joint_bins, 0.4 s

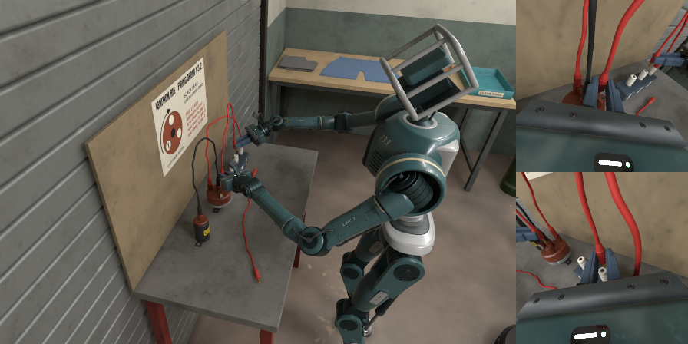R joints 47 38 -44 63 -69 31 -62, 693 -233 144, 73 61 -31, 64 -77 1, 14. L joints 47 16 -49 72 -132 25 -5, 676 2 149, 73 -61 -31, -64 -77 0, 14. Torso joints 476. Base. Camera 274 1080 1012, 19 -78 -60, -97 -25 2

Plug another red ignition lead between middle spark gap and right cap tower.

111 118 149 126 145 127 95 1 122 125 129 128 121 123 130 0 128 128 128 128
